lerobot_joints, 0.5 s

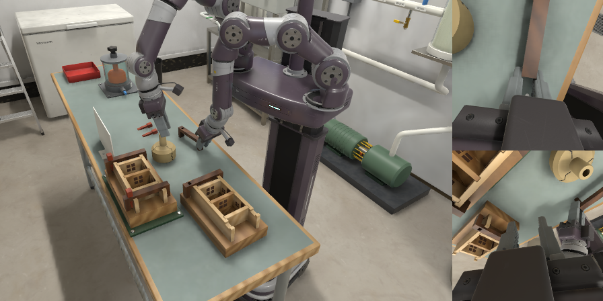R joints 0 31 20 93 13 47 33, 433 -152 200, -18 16 -97, -68 -73 1, 34. L joints -56 53 26 101 -38 -28 0, 238 -186 32, -3 -47 -88, -100 6 0, 19. Torso joints 836. Base. Camera 982 615 782, -60 -55 -58, -69 72 3
{"right_j1.pos": -0.3, "right_j2.pos": 31.1, "right_j3.pos": 19.9, "right_j4.pos": 93.5, "right_j5.pos": 12.9, "right_j6.pos": 46.9, "right_j7.pos": 33.5, "right_grip.pos": 36, "left_j1.pos": -55.6, "left_j2.pos": 53.3, "left_j3.pos": 25.8, "left_j4.pos": 100.7, "left_j5.pos": -38.2, "left_j6.pos": -28.1, "left_j7.pos": 0.5, "left_grip.pos": 20, "t1.pos": 835.9, "forward.pos": 0.0, "left.pos": 0.0, "turn_left.pos": 0.0}

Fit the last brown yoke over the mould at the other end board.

{"right_j1.pos": -0.3, "right_j2.pos": 31.1, "right_j3.pos": 19.9, "right_j4.pos": 93.5, "right_j5.pos": 12.9, "right_j6.pos": 46.8, "right_j7.pos": 33.5, "right_grip.pos": 36, "left_j1.pos": -55.4, "left_j2.pos": 49.2, "left_j3.pos": 25.1, "left_j4.pos": 104.3, "left_j5.pos": -39.9, "left_j6.pos": -27.1, "left_j7.pos": 2.4, "left_grip.pos": 10, "t1.pos": 836.0, "forward.pos": 0.1, "left.pos": 0.0, "turn_left.pos": 0.0}
